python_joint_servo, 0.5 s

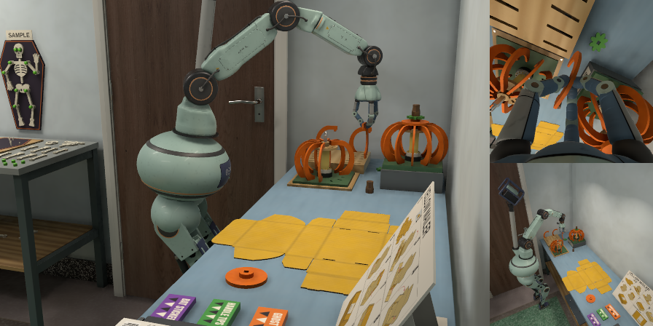R joints -17 38 75 -2 60 33, 560 173 967, 0 0 -100, 97 -26 0, 1, tips 0 -11 145, 6 5 144, -6 5 144. Torso joints 277. Base. Camera 447 -1857 1307, -16 96 -24, 99 17 -1
arm.servo_j([-0.294, 0.659, 1.308, -0.041, 1.044, 0.573])
arm.gripper.move(0.001)
arm.move_thumb(0.000, -0.011, 0.145)
arm.move_index(0.006, 0.005, 0.144)
arm.move_middle(-0.006, 0.005, 0.144)
torso.move(0.277)
base.move(0.000, 0.000, 0.000)

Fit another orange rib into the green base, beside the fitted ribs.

arm.servo_j([-0.153, 0.583, 1.489, -0.008, 0.930, 1.293])
arm.gripper.move(0.008)
arm.move_thumb(0.000, 0.008, 0.133)
arm.move_index(-0.008, -0.010, 0.132)
arm.move_middle(0.008, -0.011, 0.131)
